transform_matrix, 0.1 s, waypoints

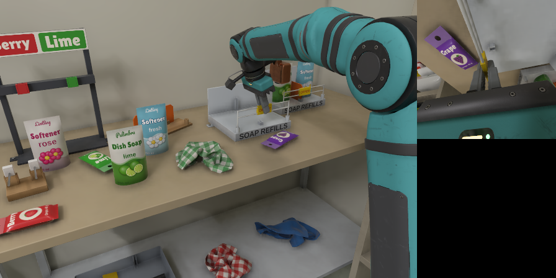R 781 -151 93, 3 -34 -94, 100 8 1, 7. Base. Camera -64 383 457, 84 -33 -43, -38 -93 -2
matrix: -0.069 0.997 0.031 0.781 0.937 0.075 -0.341 -0.151 -0.342 0.005 -0.940 0.093; gripper: 0.007
base: 0.000 0.000 0.000

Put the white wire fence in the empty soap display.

matrix: -0.069 0.997 0.030 0.781 0.937 0.076 -0.341 -0.151 -0.342 0.005 -0.940 0.083; gripper: 0.000
